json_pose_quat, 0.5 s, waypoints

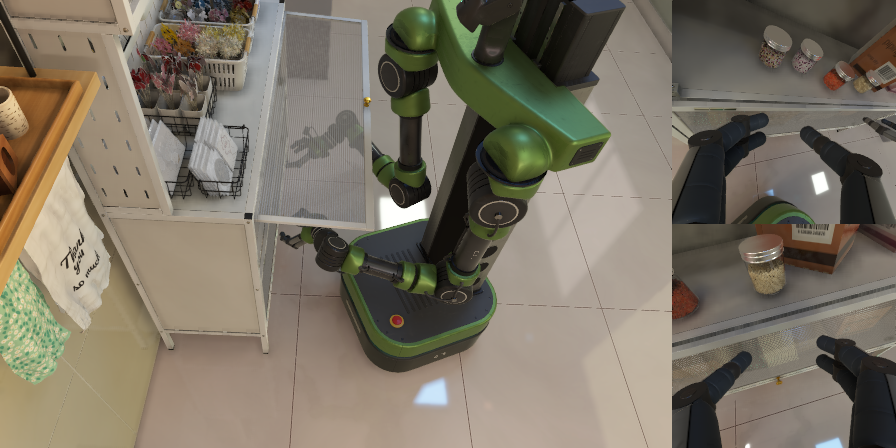R 318 -483 493, 67 -42 -61, -55 -84 -3, 71, tips 0 -44 145, 12 43 147, -12 43 147. L 441 -130 568, 44 -65 -62, -57 -74 36, 35, tips 0 26 145, 12 -25 146, -12 -27 146. Camera 696 745 1798, -26 -55 -80, -93 35 6
{"right": {"position": [0.318, -0.483, 0.493], "rotation": [0.114, 0.857, -0.262, 0.428], "gripper": 0.071, "thumb": [0.000, -0.044, 0.145], "index": [0.012, 0.043, 0.147], "middle": [-0.012, 0.043, 0.147]}, "left": {"position": [0.441, -0.130, 0.568], "rotation": [0.288, 0.873, -0.220, 0.325], "gripper": 0.035, "thumb": [0.000, 0.026, 0.145], "index": [0.012, -0.025, 0.146], "middle": [-0.012, -0.027, 0.146]}}

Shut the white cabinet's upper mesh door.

{"right": {"position": [0.305, -0.474, 0.451], "rotation": [0.110, 0.857, -0.278, 0.419], "thumb": [0.000, -0.045, 0.145], "index": [0.012, 0.044, 0.147], "middle": [-0.012, 0.044, 0.147]}, "left": {"position": [0.452, 0.000, 0.630], "rotation": [0.353, 0.884, -0.191, 0.240], "gripper": 0.021, "thumb": [0.000, 0.019, 0.145], "index": [0.012, -0.018, 0.146], "middle": [-0.012, -0.019, 0.146]}}
